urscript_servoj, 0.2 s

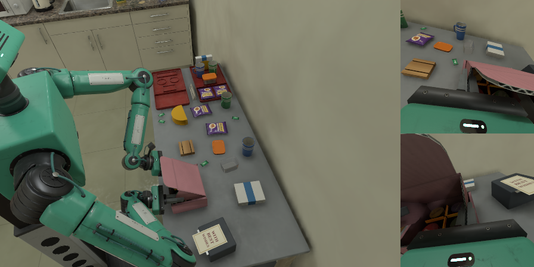R joints 44 35 -116 118 -40 -114 -61, 418 -184 93, 94 -27 -20, -29 -96 -5, 2. L joints 73 8 -130 115 -5 -95 -57, 467 -34 119, 88 -20 -44, -22 -98 0, 2. Torso joints 761. Base. Camera 308 -707 1045, 27 63 -73, 90 -44 -5
servoj([0.7615, 0.6094, -2.0287, 2.0642, -0.7037, -1.9914, -1.0586]) # right
rq_move(249) # right
servoj([1.2664, 0.1329, -2.2662, 2.0107, -0.0921, -1.6575, -0.9873]) # left
rq_move(250) # left
set_torso([0.761])
set_base([0.000, 0.000, 0.0000])

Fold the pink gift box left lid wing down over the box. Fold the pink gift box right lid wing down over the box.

servoj([0.7616, 0.6054, -2.0265, 2.0622, -0.6992, -1.9979, -1.0682]) # right
rq_move(255) # right
servoj([1.2626, 0.1318, -2.2632, 2.0075, -0.0880, -1.6633, -0.9867]) # left
rq_move(223) # left
set_base([0.000, 0.000, 0.0003])
